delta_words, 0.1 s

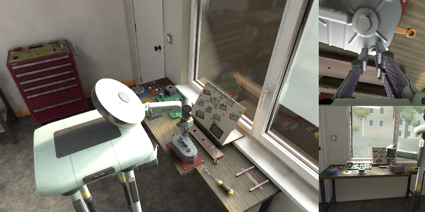R 138 1109 1139, 0 100 0, -63 0 77, 14. Base. Camera 1209, -3 60 80, 100 4 0

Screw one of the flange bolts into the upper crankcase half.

R left 1 down 3 away 2 ccw 28 close 14 B500500500
